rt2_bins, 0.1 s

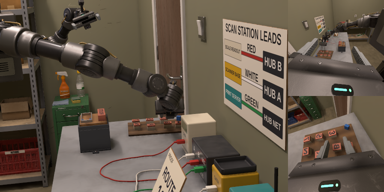R 677 -380 65, 23 80 -56, 96 -28 0, 44. L 465 94 432, -7 -99 -9, -95 9 -30, 110. Base. Camera 71 -1983 559, 29 93 -23, 95 -31 -6

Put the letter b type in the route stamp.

0 127 128 126 128 128 124 167 128 128 128 128 128 128 0 128 128 128
